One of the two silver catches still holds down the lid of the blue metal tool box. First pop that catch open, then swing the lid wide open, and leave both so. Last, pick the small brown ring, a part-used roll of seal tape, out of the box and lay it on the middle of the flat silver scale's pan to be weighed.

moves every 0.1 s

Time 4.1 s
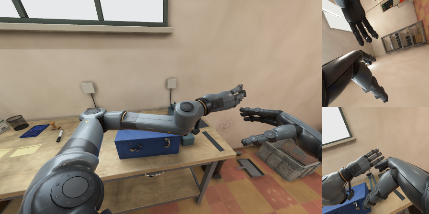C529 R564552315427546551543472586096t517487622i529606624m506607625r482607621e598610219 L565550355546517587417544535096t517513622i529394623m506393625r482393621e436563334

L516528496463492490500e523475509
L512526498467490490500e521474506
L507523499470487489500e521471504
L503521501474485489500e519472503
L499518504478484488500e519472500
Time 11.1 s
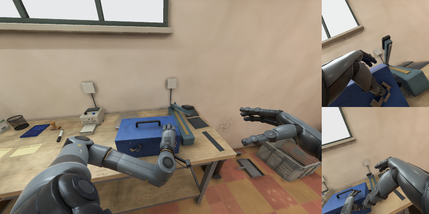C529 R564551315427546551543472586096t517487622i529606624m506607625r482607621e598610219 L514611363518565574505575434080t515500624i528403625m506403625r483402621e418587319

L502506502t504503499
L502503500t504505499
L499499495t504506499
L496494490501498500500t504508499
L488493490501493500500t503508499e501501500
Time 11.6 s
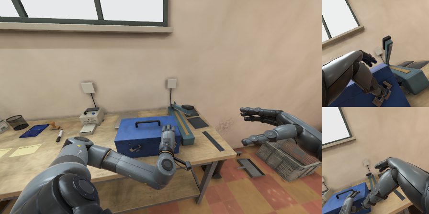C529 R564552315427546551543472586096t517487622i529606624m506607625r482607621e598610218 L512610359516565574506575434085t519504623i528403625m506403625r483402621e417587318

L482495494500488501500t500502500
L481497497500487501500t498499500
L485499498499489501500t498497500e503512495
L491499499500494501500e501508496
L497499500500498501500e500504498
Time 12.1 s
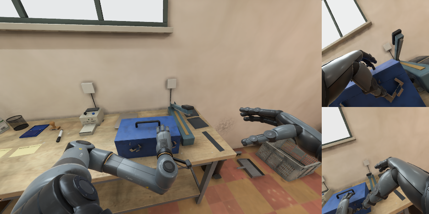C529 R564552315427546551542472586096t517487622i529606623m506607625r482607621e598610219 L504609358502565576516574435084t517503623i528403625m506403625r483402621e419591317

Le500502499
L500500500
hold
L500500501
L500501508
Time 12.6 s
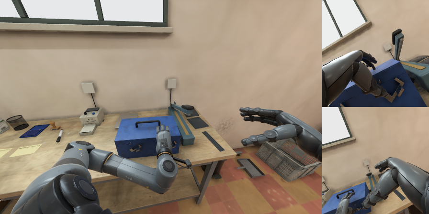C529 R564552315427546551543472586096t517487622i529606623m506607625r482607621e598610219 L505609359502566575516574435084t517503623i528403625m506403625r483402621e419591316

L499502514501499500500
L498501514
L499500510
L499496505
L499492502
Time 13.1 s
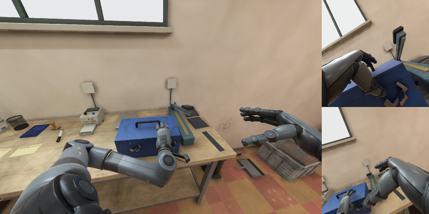C529 R564552315427546551543472586096t517487622i529606623m506607625r482607621e598610219 L504609364501565576517575436084t517504623i528403625m506403625r483402621e418590317

L500487500
L500482500e500491505
L500477501t500498501
L499473503499500500500t500497501
L498471509493501499500t500496501
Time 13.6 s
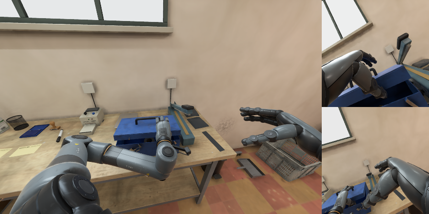C529 R564552315427546551543472586096t517487622i529606623m506607625r482607621e598610219 L504598365502566575517573434086t517506623i528403625m506403625r483402621e417585319

L498470514488502498500t500495501
L498472515486502498500t500495501
L497475516486501498500t500494502e495481503
L498478516488501498500
L498483514490501498500
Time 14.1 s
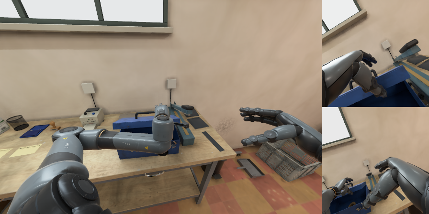C529 R564552315427546551543472586096t517487622i529606623m506607625r482607621e598610219 L503586372507581558518556419085t517505624i528403625m506403625r483403621e415576320

L498491509494501499500
L499497504t500495500
hold
Lt499496500
L499499501500500500500t499500500i500501500m500503500r500503500
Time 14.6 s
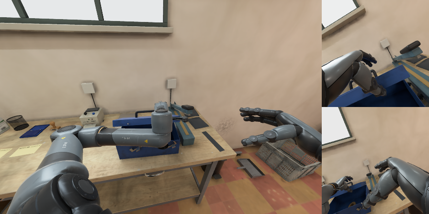C529 R564552315427546551543472586096t517487622i529606624m506607625r482607621e598610219 L503583374508584553517551416082t517502624i528403625m506403625r483403621e414575320

L499494506496500499500t500502500i499507500m500509500r501508500
L498489512492501498500i499511500m500512500r501512500
L498485517489501498500i499510500m500512500r501512500
L497482520488501498500t500499500i499510499m500511500r501512500
L497481523486501497500i499509499m500505500r500505500e508492508
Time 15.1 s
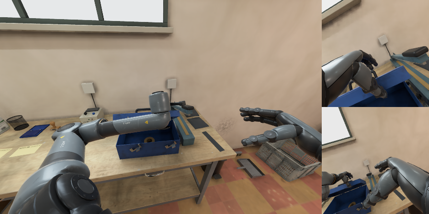C529 R564552315427546551543472586096t517487622i529606623m506607625r482607621e598610219 L502577382512592537518534408071t517506623i527418625m506420625r484419621e416574322

L496482526485501496500i500504500m500504500r500504500
L496483528485501496500t500494501m500501500r500505500
L496485528485501496500t500480502i500507499m500504499
L496487527485501497500t501464500i499516497m500508498
L496489526486501497500t502455496i498521496m500511497r500501500
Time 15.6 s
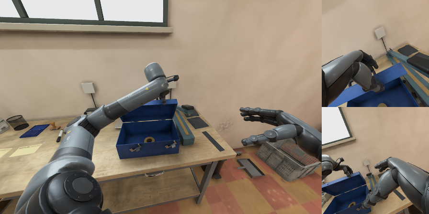C529 R564552315427546551543472586096t517487622i529606623m506607625r482607621e598610219 L500568395520598508517505402038t518484625i526431623m506427623r485425621e424569328

L496493525488501497500t501468496i499513497m500507498
L496496524489500497500t499506499i501491502m500495502r500499500
L496496522490500497500t499511499i501488502m500491503r500497500
L497496521491500498500t498513498i501487501m500491502
L498495517493500498500t499507499i501495500m500496500
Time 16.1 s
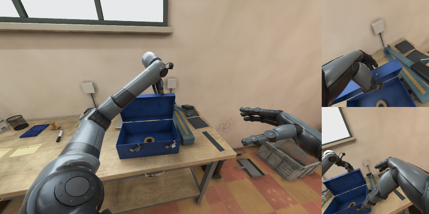C529 R564552315427546551543472586096t517487622i529606624m506607625r482607621e598610218 L498566406526596488516483403049t517486623i527420625m506420625r485422621e434565333

L498496513495499499500t500501500i500501500m500500499
L498503513497499499500t500498501m500502500
L498508515500500498500
L497509515503500496500
L497507513505500494500r500501500
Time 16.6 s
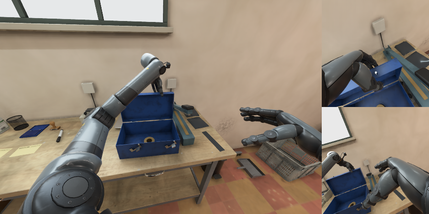C529 R564552315427546551543472586096t517487622i529606623m506607625r482607621e598610218 L497568414531594486515481403046t517485624i526422625m506422625r485421621e438564335

L497506512507500492500
L498506512507501491500
L498507512507501490500
L498508513507501490500
L498507512507500491500m500501499
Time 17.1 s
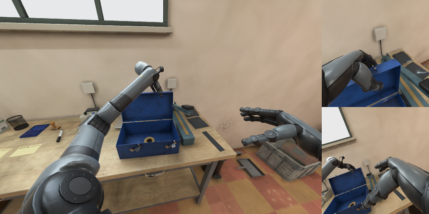C529 R564552315427546551543472586096t517487622i529606623m506607625r482607621e598610219 L496572421546589498512491401047t516485624i526421625m506422625r485422621e433571332

L498506510506500492500
L499505507504500493500
L499504505503500495500
Lm500499501
L500501501501500499500
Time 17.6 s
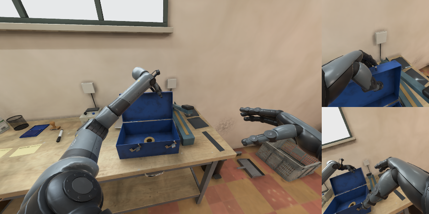C529 R564552315427546551543472586096t517487622i529606623m506607625r482607621e598610219 L496574425554584503511496401046t516485624i526422625m506422625r485422621e430575330

L500500500
hold
L500496500500501501500t500502500i500497500m500498500r500497500
L499483500501503501500t500508500i501492500m500492500r499492500
L498467500502506501500t500513500i501487500m500487500r499487500e503482505
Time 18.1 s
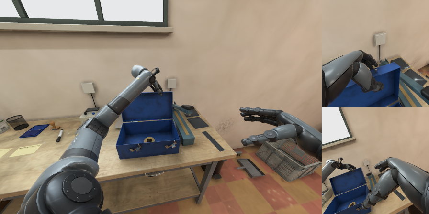C529 R564552315427546551543472586096t517487622i529606623m506607625r482607621e598610219 L496569425553585502508498400056t516489624i527417625m506417625r484417621e431574330

L495454497503509502500t500517500i502484500m500483500r499484500e504476506
L492449493504511502500t500515500i501486500m500486500r499486500e503475505
L488456482504513502500e494481500
L484470470504514503500m500496499
L483497462504512503500
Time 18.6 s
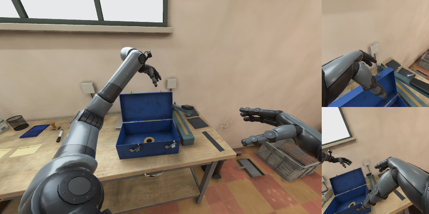C529 R564552315427546551543472586096t517487622i529606623m506607625r482607621e598610218 L490549415550587497485505401089t516506624i528400625m506400625r483401621e428564331

L484522460503510502500
L487538462501507501500
L489544466500506501500
L491547469500505501500
L492548471501504501500
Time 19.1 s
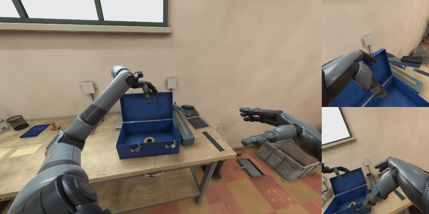C529 R564552315427546551542472586096t517487622i529606623m506607625r482607621e598610218 L484569396547588495474509404090t516506624i528400625m506400624r483401621e412580317

L492549472500504501500
L492549474500504500500
L492551477500504500500
L492550480500504501500
L492546484501503501500
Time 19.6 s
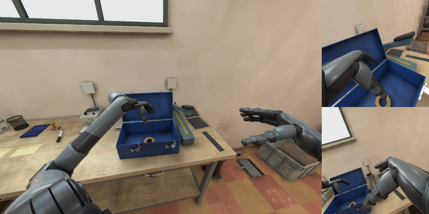C529 R564552315427546551542472586096t517487622i529606624m506607625r482607621e598610218 L479596384546589493468510406090t516506624i528400625m506400624r483401621e406597299

L493540488501503501500
L494530492
L496520495500502500500
L498511498
hold
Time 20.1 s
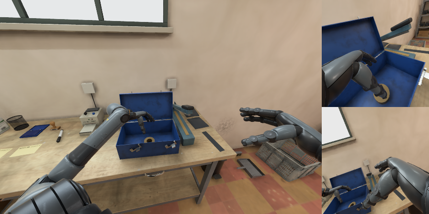C529 R564552315427546551543472586096t517487622i529606623m506607625r482607621e598610218 L477608380545589493464511407090t516506624i528400625m506400624r483401621e405603289

hold
hold
R500501500 L500501500
R500507500e501507500 L500507500e500507501
R500514500e501515501 L500514500e500515501
R500521500e500521500 L500520500e500520500
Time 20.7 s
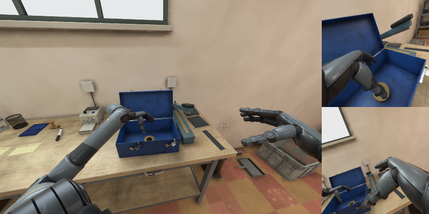C529 R564552315427546551543472586096t517487622i529606623m506607625r482607621e598609218 L477608381545589493465511407090t516506624i528400625m506400624r483401621e405602289

R500525500e498523497 L500525500e500522499
R500525500e498523497 L500525500e500522498
R500521499e499521499 L500521500e500521500
R500519499e500520500 L500519500e500520501
R500519500e501520501 L500519500e500520500
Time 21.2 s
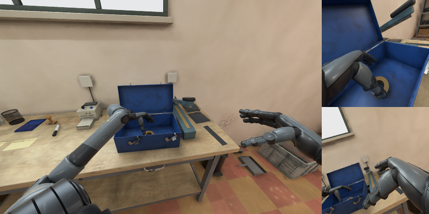C529 R564553315427546551543472586096t517487622i529606623m506607625r482607621e597610217 L477610381545589493465511407090t516506624i528400625m506400624r483401621e405602289

R500520500e501520500 L500520500e500521500
R500521500e500521500 L500521500e500521500
R500520500e500521500 L500520499e500520500
R500520500e500520500 L500520499e500520500
R500518500e501519502 L500517500e500519501
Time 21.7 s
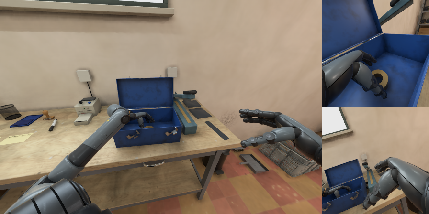C529 R564553315427546551543472586096t517487622i529606623m506607625r482607621e597610217 L477610380545589493465510407090t516506624i528400625m506400624r483401621e405602289

R500512500e503515505 L500512500e500516503
hold
hold
hold
hold
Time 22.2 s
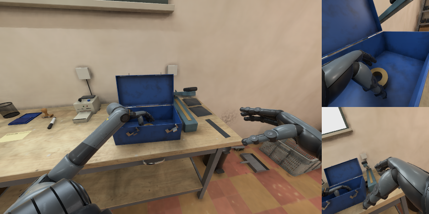C529 R564551315427546551543472586096t517487622i529606623m506607625r482607621e598610219 L477608381545589493464511407090t516506624i528400625m506400624r483401621e405603290

hold
L501505500499499500500t500497500i500503500m500505500r500503500
L502508500t500492500i499509500m500510500r501508500
L501508500t500489500i499511500m500513501r501511500
L500505500t500490499i499510499m500512500r501511500
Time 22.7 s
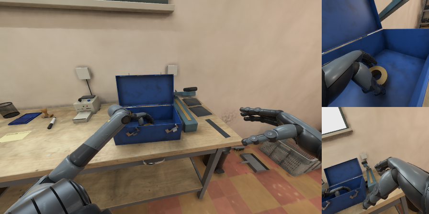C529 R564552315427546551543472586096t517487622i529606623m506607625r482607621e598610219 L477611380545589492465510407070t517497624i527410625m506411625r484410621e405604289

Lt500491500i499509500m500505500r501509500
L500501500t500502500i500504500m500499500r500504500
Lt500497500i500501500m500501500r500504500
Lt501491500i500503500m500503500
Lt501484500i500506500m500505499
hold
L500499499i499508500m500506500r500502500
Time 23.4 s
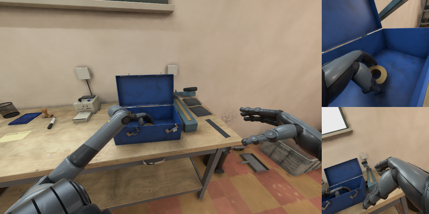C529 R564552315427546551543472586096t517487622i529606623m506607625r482607621e598610219 L477611381545589492465510407065t517495624i527413625m506412624r484418621e405604289

L499490499500500499500m500506500
L497478499501500499500
L491465498501498499500
L484458496501497499500
L475457496500496499500
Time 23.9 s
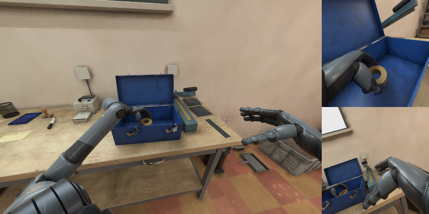C529 R564552315427546551543472586096t517487622i529606623m506607625r482607621e598610219 L474600380547588494467511406065t517495624i527414625m506412625r484419621e403601290

L468460496500495499500
L462465496501494499500
L459469497501494499500
L455474499500494498500
L453478501500493498500
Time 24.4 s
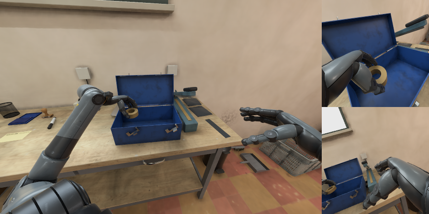C529 R564552315427546551543472586096t517487622i529606623m506607625r482607621e598610219 L453579378550587501479514403065t517495624i527414625m506412625r484419621e400598288

L451483504500492499500
L450487507501492499500
L450492512501492498500
L452497517501492498500
L455503524501492499500
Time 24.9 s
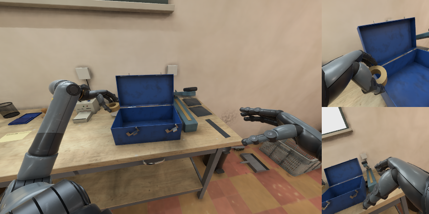C529 R564552315427546551543472586096t517487622i529606623m506607625r482607621e598610219 L429573382552585509492515401065t517495624i527414625m506412625r484419621e399596287

L460508530501492499500
L468514536501493499500
L476518541501494499500
L486522544501495499500
L493524546501495500500
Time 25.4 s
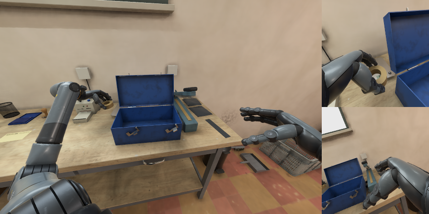C529 R564552315427546551543472586096t517487622i529606623m506607625r482607621e598610219 L410581402553583517505516401065t517495624i527414625m506412625r484419621e400592295

L500524546501496500500
L504524546501496500500
L508524546
L511523544501497500500
L512519538
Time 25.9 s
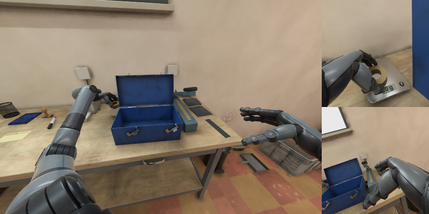C529 R564552315427546551543472586096t517487622i529606623m506607625r482607621e598610218 L412594427553582519511516402065t517495624i527414625m506412625r484419621e408586311

L511515531502498500500
L508510522502498501500
L506507515501498501500
L504503508
hold
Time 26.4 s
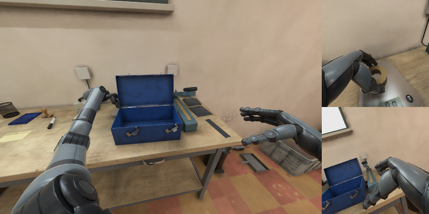C529 R564552315427546551543472586096t517487622i529606623m506607625r482607621e598610218 L415600438553582522513517402065t517495624i527414625m506412625r484419621e416582319

hold
hold
L506504511
L510509521
L511511522
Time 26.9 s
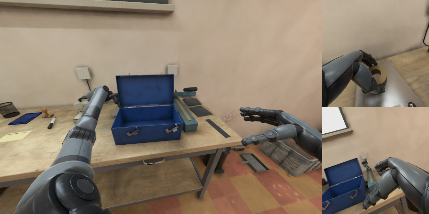C529 R564552315427546551543472586096t517487622i529606623m506607625r482607621e598610219 L418603443553582522513517402065t517495624i527414625m506412625r484419621e421579323

L508510516
L504505508
hold
L499499500
hold
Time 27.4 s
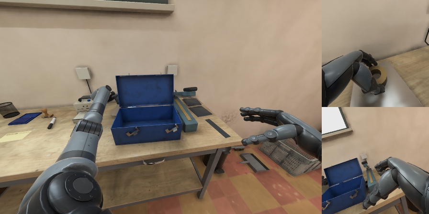C529 R564552315427546551543472586096t517487622i529606623m506607625r482607621e598610219 L420605446552582522513518402065t517495624i527414625m506412625r484419621e426574328

hold
L500502500500500501500
L500504500
L500504501
L500503501
L500502500
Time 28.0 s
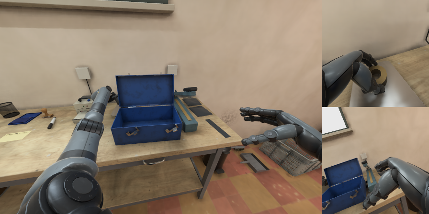C529 R564552315427546551543472586096t517487622i529606623m506607625r482607621e598610218 L420606447552583522513518402065t517495624i527414625m506412625r484419621e427573329

L500503499
L500503499
L500504500
L500504500
L500500500t499487500i500506500m500507499r500502499
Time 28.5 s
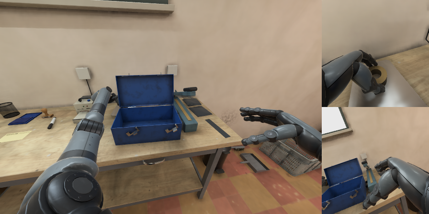C529 R564552315427546551543472586096t517487622i529606623m506607625r482607621e598610219 L420608447552583522513518402064t517494624i527415625m506412625r484419621e427574329

hold
hold
hold
hold
hold
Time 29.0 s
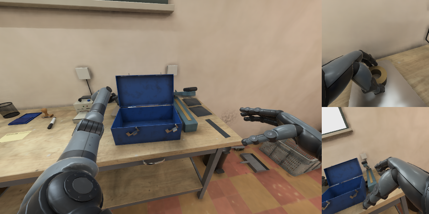C529 R564552315427546551543472586096t517487622i529606623m506607625r482607621e598610219 L420607447552583522513518402064t517494624i527415625m506412625r484420621e427574329

Lt500489500i500505500m500506499r500501500
Lt500495500i500502500m500503500
Lt500501500i500499500m500499500r500499500
Lt500501500m500499500
L499498500t500502500i500498500m500498500r500498500
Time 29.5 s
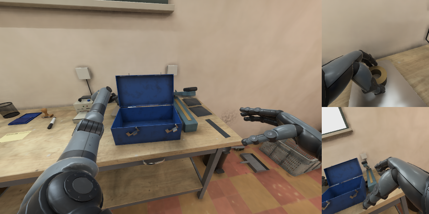C529 R564552315427546551543472586096t517487622i529606623m506607625r482607621e598610219 L420608447552583522513517402067t517496624i527414625m506410625r484419621e427574329

L498494500t500502500i500498500m500498500r500497500
L495486499500500499500t500505500i500495500m500495500r500494500
L491480497t500510500i501488500m500491500r499485500
L489478489t500512499i501488500m500489499r498481500
L488479479t500508499i501492500r499486500
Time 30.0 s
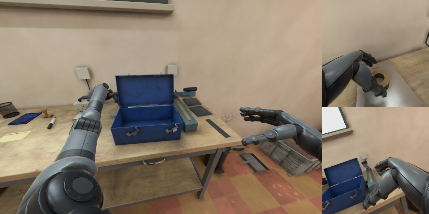C529 R564552315427546551543472586096t517487622i529606623m506607625r482607621e598610218 L416600445552582522513517402088t517506624i528402625m506401625r483404621e424573327

L486478471i500495499r499493500
L483473466i500497500
L483472465
L484474467499501500500
L487478473
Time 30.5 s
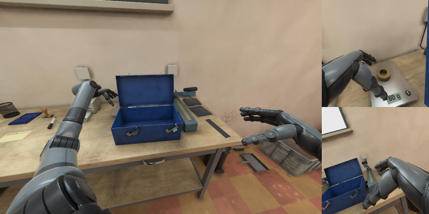C529 R564552315427546551542472586096t517487622i529606623m506607625r482607621e598610219 L408587428552583522513518402096t517509623i529397625m506397624r482397621e408581313

L489483479
L493490487
hold
hold
hold
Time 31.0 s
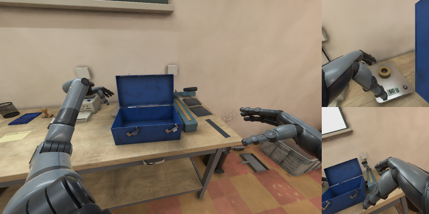C529 R564552315427546551543472586096t517487622i529606623m506607625r482607621e598610219 L405582422552583521513517402096t517509623i529397625m506397624r482397621e405582309

hold
hold
hold
hold
hold
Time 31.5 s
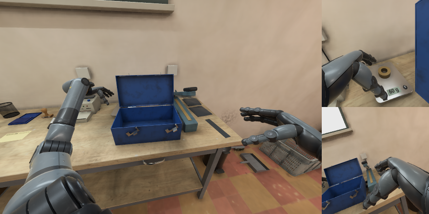C529 R564552315427546551543472586096t517487622i529606623m506607625r482607621e598610219 L405582422552583521513517402096t517509623i529397625m506397624r482397621e405582309

hold
hold
hold
hold
hold
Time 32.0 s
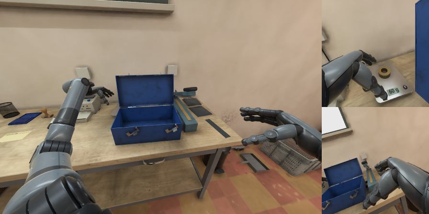C529 R564552315427546551543472586096t517487622i529606623m506607625r482607621e598610218 L405582422552583521513517402096t517509623i529397625m506397624r482397621e405582309

done
